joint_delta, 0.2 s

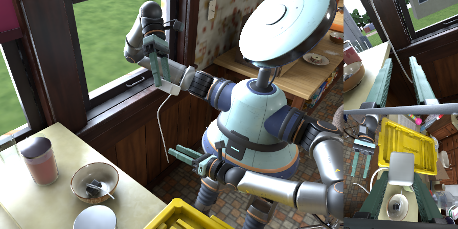R joints 127 63 -64 107 -54 87 -39, 346 -173 350, 44 63 -64, 82 1 57, 44. L joints 105 28 -119 124 105 20 149, 325 -130 96, 3 -99 -12, -96 0 -29, 32. Torso joints 370. Camera 877 298 792, -61 -50 -61, -65 76 3

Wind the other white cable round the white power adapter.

R500501500501500499500490 L453463540464591482518495
